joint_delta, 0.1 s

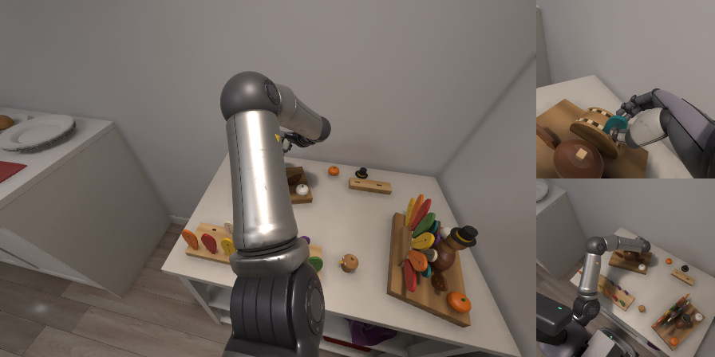R joints 150 44 -94 94 98 -58 -76, 154 -661 996, 41 12 -91, 31 -95 2, 18, tips 13 24 104, 20 54 105, 5 55 105, -9 33 55. Torso joints 780. Base. Head -78 45. Camera 67 -83 1455, 15 -69 -71, -98 -21 0

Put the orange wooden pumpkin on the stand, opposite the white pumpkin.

R502496491498494493508501t500500500i500501500m501500499r500500500 B500500500
